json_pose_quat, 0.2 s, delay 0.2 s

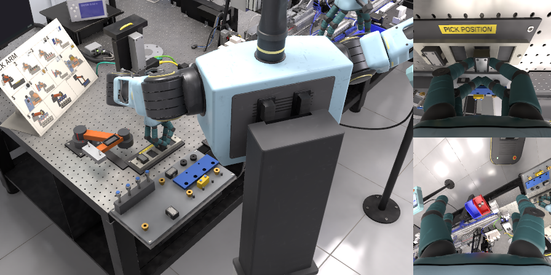R 290 -348 496, 0 0 -100, 0 100 0, 112, tips 19 -66 131, 19 66 131, -19 66 131, -19 -66 131. L 478 178 49, -29 -13 -95, 47 -88 -2, 20, tips 19 17 130, 19 -19 131, -19 -6 126, -19 5 126. Base. Camera -758 396 1180, 71 -22 -67, -30 -95 0
{"right": {"position": [0.290, -0.348, 0.496], "rotation": [0.001, 0.000, -1.000, -0.001], "gripper": 0.112, "thumb": [0.019, -0.066, 0.131], "index": [0.019, 0.066, 0.131], "middle": [-0.019, 0.066, 0.131], "ring": [-0.019, -0.066, 0.131]}, "left": {"position": [0.478, 0.178, 0.049], "rotation": [0.028, 0.957, 0.242, -0.160], "gripper": 0.020, "thumb": [0.019, 0.017, 0.130], "index": [0.019, -0.019, 0.131], "middle": [-0.019, -0.006, 0.126], "ring": [-0.019, 0.005, 0.126]}, "base": [0.000, 0.000, 0.000]}

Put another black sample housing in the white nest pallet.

{"left": {"position": [0.478, 0.179, 0.044], "rotation": [0.022, 0.956, 0.243, -0.162], "gripper": 0.005, "thumb": [0.019, 0.000, 0.124], "index": [0.019, 0.007, 0.119], "middle": [-0.019, 0.007, 0.120], "ring": [-0.019, -0.007, 0.120]}}
